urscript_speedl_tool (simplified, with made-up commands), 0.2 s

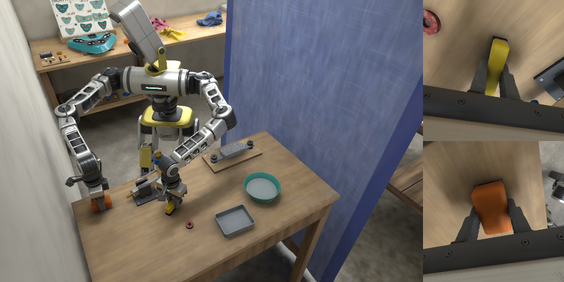R -435 956 761, 0 100 -1, -38 1 93, 43. L -146 954 757, 0 100 0, -87 0 49, 19. Base. Camera 1801, 0 64 77, 100 -1 0

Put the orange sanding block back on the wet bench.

right: speedl(in_tool([0.000, 0.000, 0.000, 0.00, 0.00, 0.00]), a=5)
right: rq_move(95)
left: speedl(in_tool([-0.004, -0.001, 0.000, 0.00, 0.00, 0.00]), a=5)
left: rq_move(147)
set_base([0.000, 0.000, 0.00])
